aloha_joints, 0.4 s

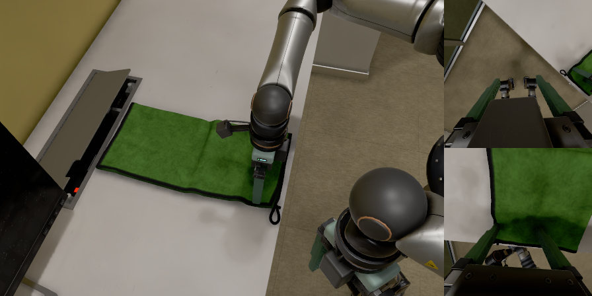R joints 77 72 -89 114 -99 80 87, 382 -330 18, 1 0 -100, -70 -71 -1, 80. L joints 105 1 -89 64 103 -98 65, 473 -31 213, 0 0 -100, 0 -100 0, 80. Torso joints 243. Camera 708 74 798, -30 -53 -79, -86 50 0
[1.838, 0.010, -1.553, 1.117, 1.804, -1.706, 1.126, 1.00, 1.340, 1.250, -1.558, 1.981, -1.731, 1.401, 1.521, 1.00, 0.243]

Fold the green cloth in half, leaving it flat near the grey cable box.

[1.838, 0.009, -1.553, 1.115, 1.804, -1.706, 1.125, 1.00, 1.333, 1.252, -1.559, 1.989, -1.727, 1.391, 1.523, 1.00, 0.243]
